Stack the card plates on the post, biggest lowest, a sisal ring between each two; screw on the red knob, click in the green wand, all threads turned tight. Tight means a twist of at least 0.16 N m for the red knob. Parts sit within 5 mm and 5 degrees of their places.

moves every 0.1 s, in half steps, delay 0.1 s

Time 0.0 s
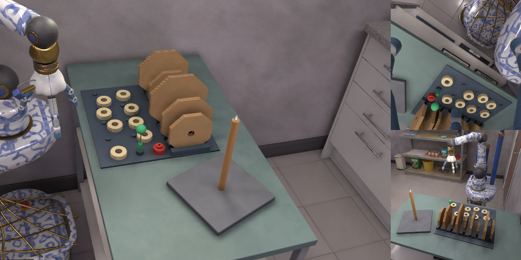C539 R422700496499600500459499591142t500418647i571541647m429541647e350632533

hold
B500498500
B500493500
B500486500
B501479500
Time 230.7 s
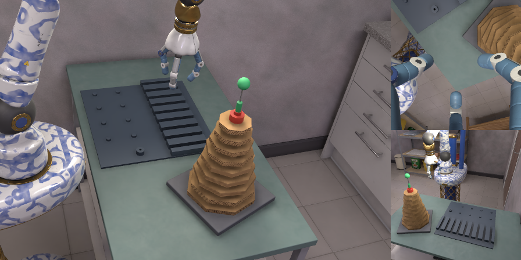C539 R503673517494600499576504435066t500459647i535520647m464521647e433596485

done
